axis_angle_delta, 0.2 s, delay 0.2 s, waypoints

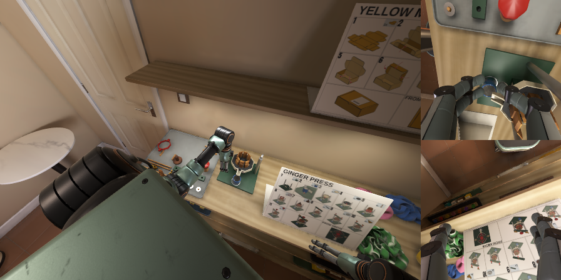R 420 -270 1036, 25 0 -97, 0 100 0, 126, tips 0 -75 146, 12 74 147, -12 74 147. L 491 273 1005, 0 -13 -99, 90 43 -6, 20, tips 0 19 145, 12 -18 147, -12 -18 147. Base. Head 41 48. Camera 111 54 1705, 50 44 -74, 66 -75 0

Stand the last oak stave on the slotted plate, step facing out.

right position: 0.1 -0.1 0.0
left position: -0.4 0.5 -0.3; rotation: -0.76 -0.41 0.51 1.6; thumb: 0.0 0.0 0.0; index: 0.0 0.0 0.0; middle: 0.0 0.0 0.0
base: 0.0 0.0 0.0
head: -0.1 0.0
